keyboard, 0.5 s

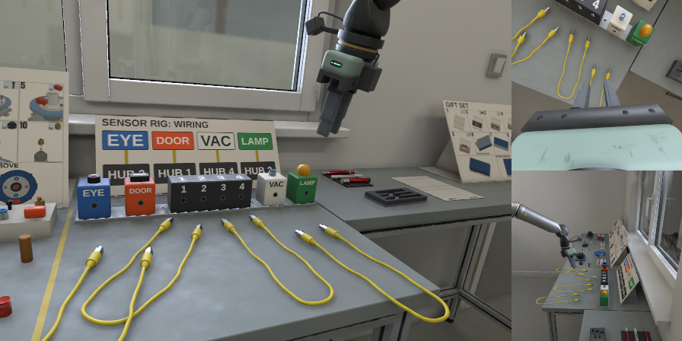R 132 75 575, -15 97 19, 61 -7 79, 25. Camera 296, 2 27 96, 100 -9 0

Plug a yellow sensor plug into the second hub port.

> a93 f65 s9 i3 e15 j6
